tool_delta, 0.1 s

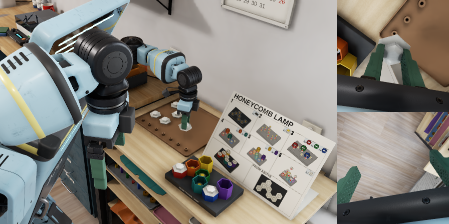R -90 428 476, 0 100 0, 15 0 99, 110. L 100 782 1095, 0 100 0, 32 0 95, 27. Base. Camera 927, 2 55 83, 100 -4 0

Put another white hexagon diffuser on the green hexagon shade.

R500500500 L485478499500499519494
